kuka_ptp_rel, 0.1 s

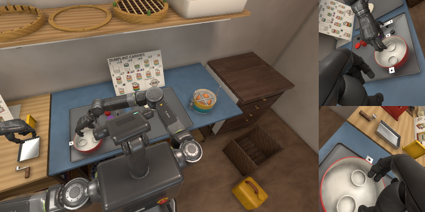R joints 99 -3 -99 78 103 -45 -9, 417 215 110, 0 0 -100, 5 100 0, 54, tips 15 13 124, 24 81 125, 6 82 125, -10 40 66, -22 39 60. L joints 99 85 -68 89 124 -98 -55, 370 445 271, 0 0 -100, -34 94 0, 18, tips 15 -23 124, 15 -70 125, 6 -44 74, -10 -40 66, -22 -40 59. Torso joints 261. Base. Camera -168 30 985, 57 -26 -78, -36 -93 5

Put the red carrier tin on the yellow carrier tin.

R: PTP_REL {A1 -2.00, A2 -0.70, A3 0.78, A4 -1.13, A5 -1.81, A6 -0.53, A7 -0.37}
R: GRIP(54.2)
L: PTP_REL {A1 0.18, A2 -0.08, A3 0.13, A4 -0.08, A5 0.00, A6 -0.21, A7 0.13}
L: GRIP(18.2)
SET_torso({t1 -1.3})
